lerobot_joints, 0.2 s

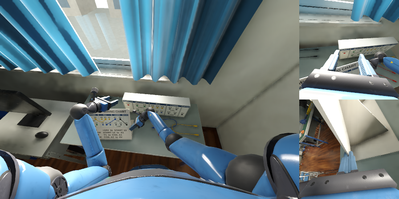R joints -23 24 49 -127 81 -64, 449 132 107, -32 72 -61, 86 -4 -50, 2. L joints 18 3 132 36 -90 149, 534 223 394, 72 -39 -57, -47 -88 0, 60. Torso joints 801. Base. Camera 106 -4 939, 61 -3 -79, -5 -100 0
{"right_j1.pos": -22.9, "right_j2.pos": 24.4, "right_j3.pos": 49.1, "right_j4.pos": -126.8, "right_j5.pos": 80.7, "right_j6.pos": -64.5, "right_grip.pos": 3, "left_j1.pos": 17.8, "left_j2.pos": 2.9, "left_j3.pos": 131.9, "left_j4.pos": 36.1, "left_j5.pos": -89.9, "left_j6.pos": 149.4, "left_grip.pos": 64, "t1.pos": 800.9, "forward.pos": 0.0, "left.pos": 0.0, "turn_left.pos": 0.0}

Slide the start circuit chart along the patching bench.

{"right_j1.pos": -26.8, "right_j2.pos": 24.6, "right_j3.pos": 48.6, "right_j4.pos": -125.7, "right_j5.pos": 77.7, "right_j6.pos": -62.8, "right_grip.pos": 0, "left_j1.pos": 17.8, "left_j2.pos": 2.9, "left_j3.pos": 131.9, "left_j4.pos": 36.2, "left_j5.pos": -89.9, "left_j6.pos": 149.3, "left_grip.pos": 64, "t1.pos": 800.9, "forward.pos": -0.1, "left.pos": 0.0, "turn_left.pos": 0.0}
